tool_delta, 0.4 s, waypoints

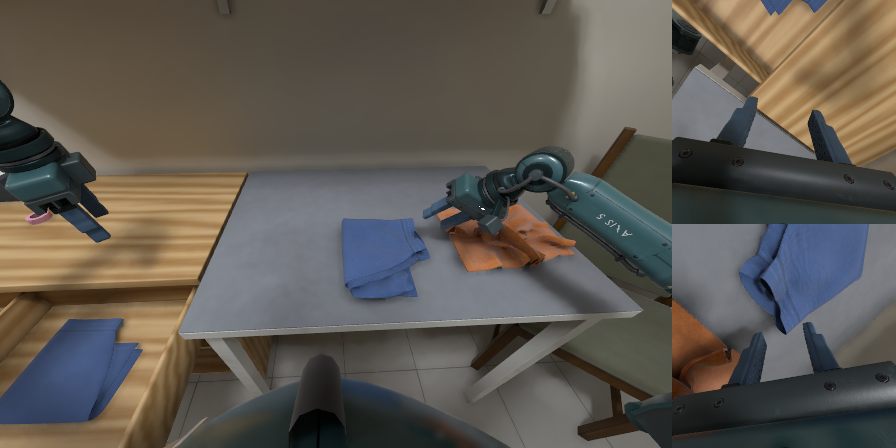R 231 347 414, -44 81 40, -86 -50 7, 44. L -411 267 309, -1 99 10, -58 -9 81, 60. Base. Head -3 41. Camera 608, 0 66 75, 100 0 0

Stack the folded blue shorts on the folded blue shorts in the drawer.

R509515463523503508505 B500500500
